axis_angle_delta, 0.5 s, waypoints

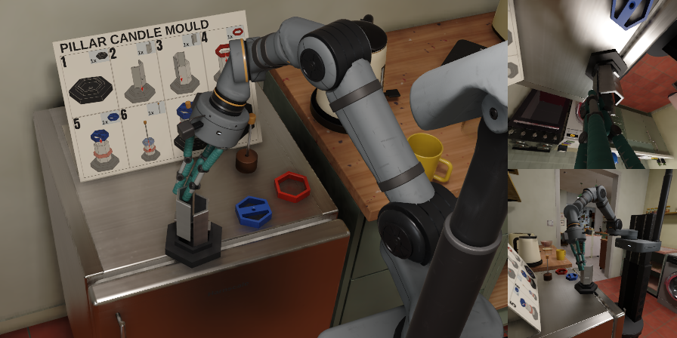R 599 223 127, -6 41 -91, -40 -84 -35, 10. Camera -417 566 1242, 64 -31 -70, -38 -92 6

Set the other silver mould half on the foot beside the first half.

position: -0.2 -0.6 -1.6; rotation: -0.01 0.02 -1.00 0.9; gripper: 0.0
